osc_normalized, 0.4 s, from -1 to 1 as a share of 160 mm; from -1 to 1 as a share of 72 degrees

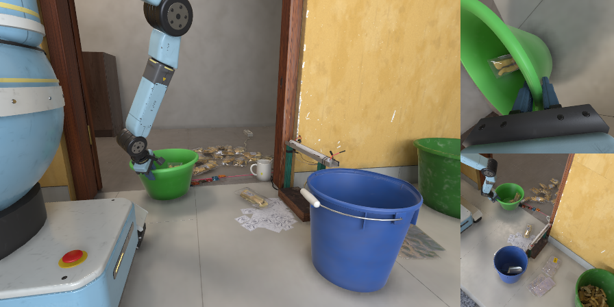R 329 504 149, 19 57 -80, -25 -76 -60, 23. Camera 494 -542 534, 16 95 -28, 99 -17 0

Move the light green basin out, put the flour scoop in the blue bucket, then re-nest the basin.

[0.000, 0.000, 0.000, 0.000, 0.000, 0.000, 0.99]
